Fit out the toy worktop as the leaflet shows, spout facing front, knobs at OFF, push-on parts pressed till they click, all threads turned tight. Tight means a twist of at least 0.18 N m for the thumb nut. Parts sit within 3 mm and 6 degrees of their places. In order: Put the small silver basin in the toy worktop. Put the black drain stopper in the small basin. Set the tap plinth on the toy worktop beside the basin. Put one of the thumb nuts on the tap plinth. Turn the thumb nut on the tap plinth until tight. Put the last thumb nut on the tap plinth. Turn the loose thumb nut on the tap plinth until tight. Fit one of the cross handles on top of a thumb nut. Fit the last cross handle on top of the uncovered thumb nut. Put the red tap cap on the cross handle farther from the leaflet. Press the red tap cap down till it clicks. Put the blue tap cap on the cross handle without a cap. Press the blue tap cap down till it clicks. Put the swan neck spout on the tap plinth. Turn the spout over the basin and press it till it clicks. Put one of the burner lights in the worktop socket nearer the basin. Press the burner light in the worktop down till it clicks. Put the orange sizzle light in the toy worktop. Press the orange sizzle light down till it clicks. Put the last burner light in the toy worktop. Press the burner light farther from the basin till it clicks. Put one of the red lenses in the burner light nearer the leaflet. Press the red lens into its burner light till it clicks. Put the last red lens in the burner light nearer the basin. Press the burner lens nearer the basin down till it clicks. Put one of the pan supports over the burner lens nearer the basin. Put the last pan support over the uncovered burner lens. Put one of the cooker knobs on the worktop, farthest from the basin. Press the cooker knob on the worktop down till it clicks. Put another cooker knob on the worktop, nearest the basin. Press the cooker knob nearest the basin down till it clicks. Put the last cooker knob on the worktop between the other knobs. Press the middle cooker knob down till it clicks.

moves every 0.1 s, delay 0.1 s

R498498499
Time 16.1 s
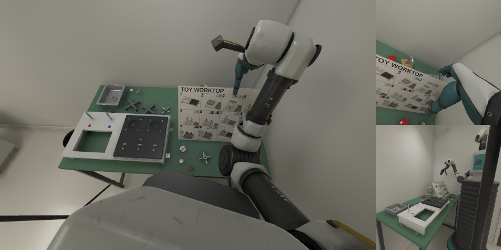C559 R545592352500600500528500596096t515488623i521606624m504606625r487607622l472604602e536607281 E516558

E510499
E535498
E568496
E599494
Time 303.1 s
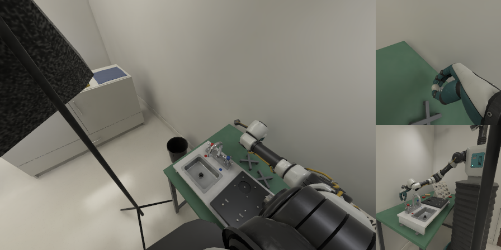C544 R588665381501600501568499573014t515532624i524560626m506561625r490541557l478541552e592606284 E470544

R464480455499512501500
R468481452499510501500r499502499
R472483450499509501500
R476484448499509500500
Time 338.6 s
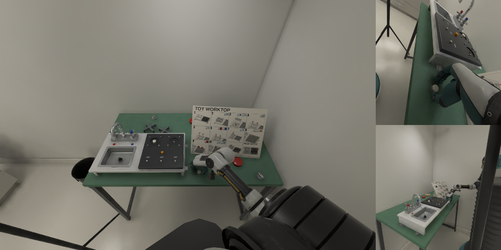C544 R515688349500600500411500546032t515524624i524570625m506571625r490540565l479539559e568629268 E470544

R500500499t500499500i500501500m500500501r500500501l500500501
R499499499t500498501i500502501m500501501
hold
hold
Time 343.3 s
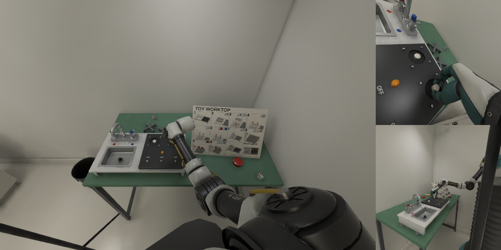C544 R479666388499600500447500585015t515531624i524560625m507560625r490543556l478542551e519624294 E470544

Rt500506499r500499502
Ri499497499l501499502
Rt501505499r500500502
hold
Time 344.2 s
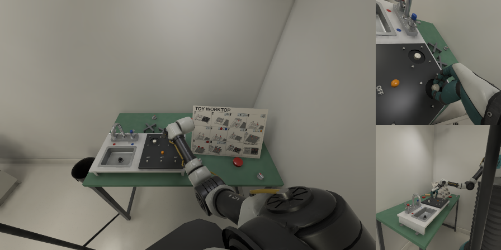C544 R479667388500600500447500585015t515531624i524560626m507561625r490542560l478541554e519624294 E470544

hold
Rt500502500i500498500m500499500
Rt499500500i500499500m500499500r500500499
Rt500498500i500502500m500502500
R500498498t500496500i500504500m500504500
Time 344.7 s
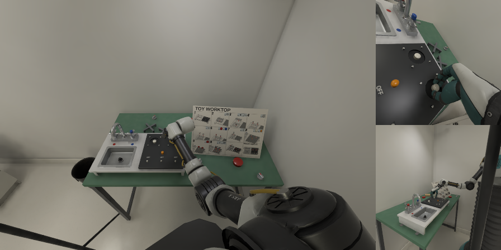C544 R479666389500600500447500585016t515530625i524561626m507561626r490542560l478541554e519624294 E470544

Rt500491500i500511500m500511500r500499502l500499501
Rt500494500m500509500r500498503l500499503
Ri500506500r500499505l501498503
R499498499m500501500l501499503
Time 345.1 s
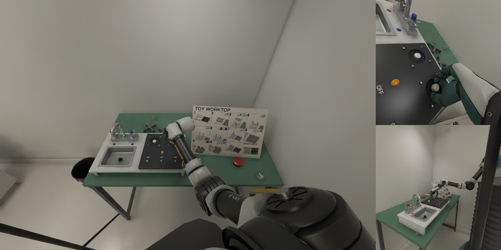C544 R479666388500600500447500585033t515523625i524571626m507571626r490540562l478540556e519624294 E470544

Rr500500502
Rr500500502l500500502
hold
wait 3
R500493499
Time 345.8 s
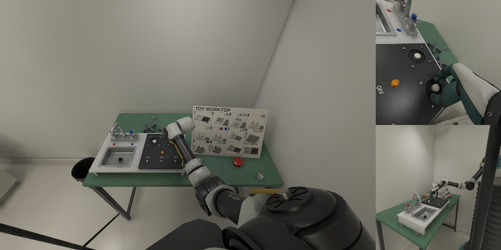C544 R479666388500600500447500585034t515522625i524571626m507571626r490540566l479539559e519624294 E470544

R500485499
R497482505
R491488516
R489495520
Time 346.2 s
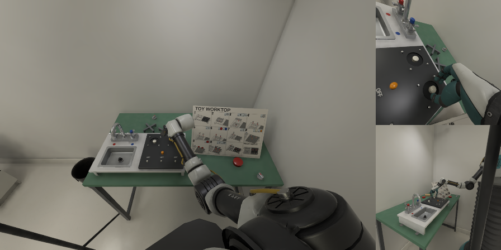C544 R478662391500600500447500585034t515522625i524571626m507571626r490540566l479539559e517622297 E470544

R492500513
R497502503
R500504498
R500505497
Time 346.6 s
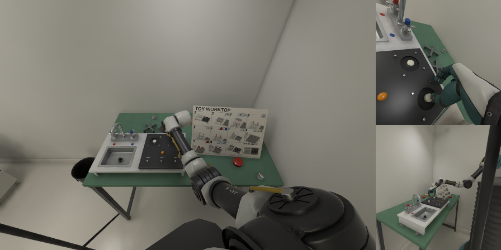C544 R476663394500600500447500585034t515522625i524571626m507571626r490540566l479539559e516620299 E470544

R500507498
R500510498
R500515498t500501500
R501516497
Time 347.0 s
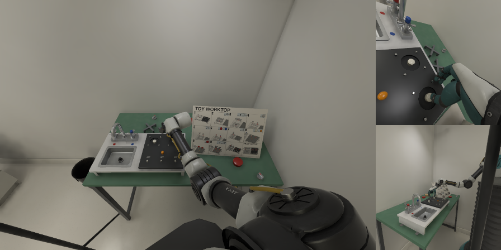C544 R476665395500600500447500585034t515523624i524571626m507571626r490540566l479539559e515620300 E470544

hold
Rt500501500
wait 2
R500506498t500487501i499512500m500512500
R499501499t500473500i499522500m500523500
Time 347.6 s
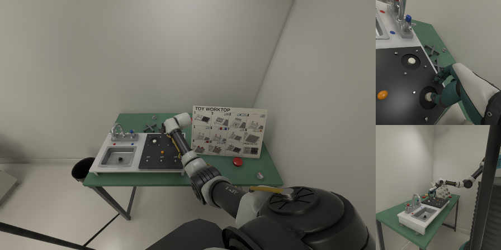C544 R476666395500600500447500585033t515523624i524571626m507571626r490540566l479539559e515619301 E470544

R499496499t500468499
R501489497t500474498
R507474493501504500500t500496499
R516466487501509500500t500505501
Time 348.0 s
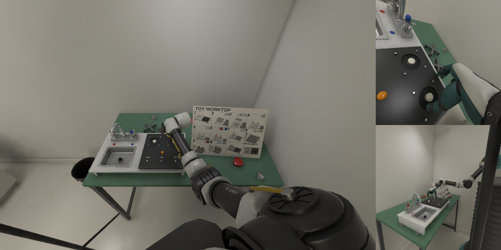C544 R477664394500600499447500585085t515493623i523593626m507593626r490540566l479539559e516620298 E470544

R530474477500517500500t500507501
R544489470500524500500
R553503466499529500500
R555507468500531500500
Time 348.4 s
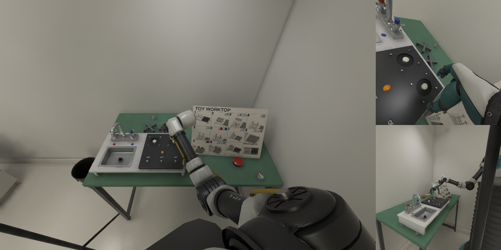C544 R489656386499600500469500595079t515500624i523593626m507594626r490540566l479539559e525628288 E470544

R556509469499532499500
R557509471499533499500
R557510474500533499500
R559510477500534499500
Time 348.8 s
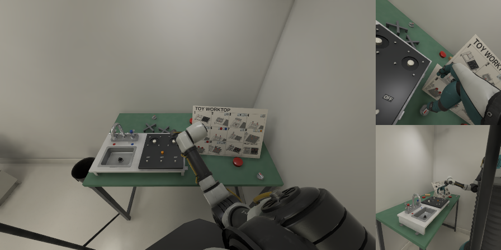C544 R511659374499600500511500599078t515500624i523593626m507594626r490540566l479539559e537633277 E470544

R560510479500534499500
R561510482499534500500
R561511485499534500500
R561510488500533499500
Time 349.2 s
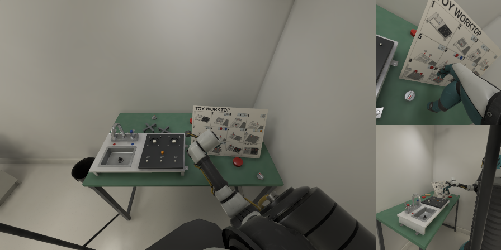C544 R534664367499600500554500584078t515500624i523593626m507594626r490540566l479539559e553632273 E470544

R561510492500533499500
R561510495500532499500
R561512499499531500500
R558514501499529500500
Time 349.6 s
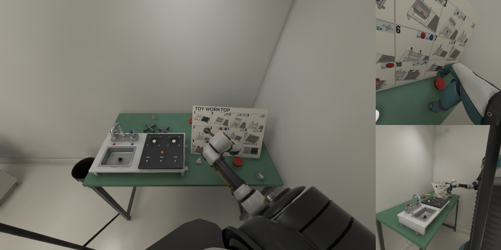C544 R558668364500600500584500554078t515500624i523593626m507594626r490540566l479539559e568627276 E470544

R543517502500522500500
R524517501500513499500
R508512500
R501504500
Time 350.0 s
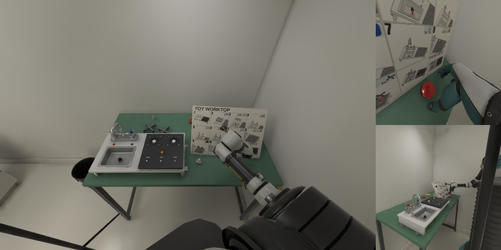C544 R573675364500600500595500530078t515500624i523593626m507594626r490540566l479539559e571624279 E470544

hold
hold
hold
hold
hold
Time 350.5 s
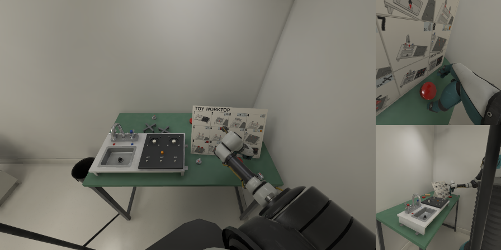C544 R573676365500600500595500530078t515500624i523593626m507594626r490540566l479539559e571624279 E470544

R499499500
hold
hold
R499498500
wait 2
R499510499t500505500i500497500m500495500
R499522499
R499526499
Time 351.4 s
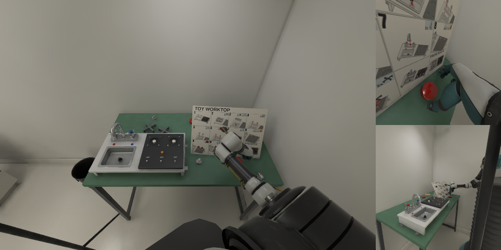C544 R573680365500600500595500530072t515504624i523591626m507590626r490540566l479539559e569625278 E470544

R499521500i500497500m500498500
R499513500t500503501i500501500
R499508499t500505501i501500500m500498500r500500498l500501498
R499503499t500502500i500501500m500499500r499500500l500501500
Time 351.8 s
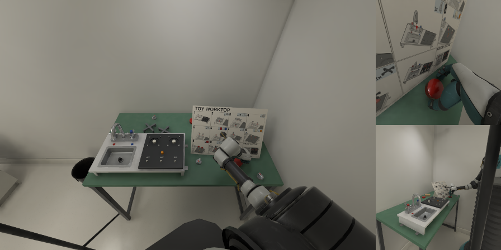C544 R573687365500600500595500530067t515507625i523590626m507588626r490540566l478539559e566627278 E470544

Rt500503500i500499500m500498500r500500499l501501499
Rr500500498l501500498
Rt499497500i500498500m500501500r500500501l500500501
R499498500
Rt500502500i500497500m500495500
